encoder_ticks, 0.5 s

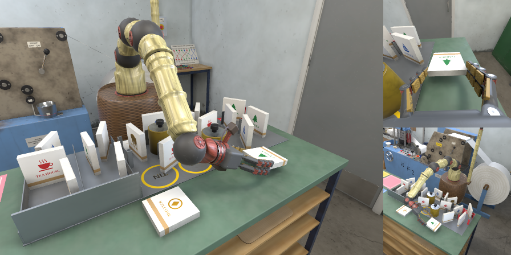R joints 7 60 22 49 66 79 50, 793 160 65, -1 91 -42, 100 1 -1, 103. Torso joints 248. Base. Camera 1180 -327 456, -76 48 -43, 53 85 1
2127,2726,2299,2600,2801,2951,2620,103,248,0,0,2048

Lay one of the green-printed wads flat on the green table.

2126,2735,2300,2595,2803,2944,2615,94,248,0,0,2048
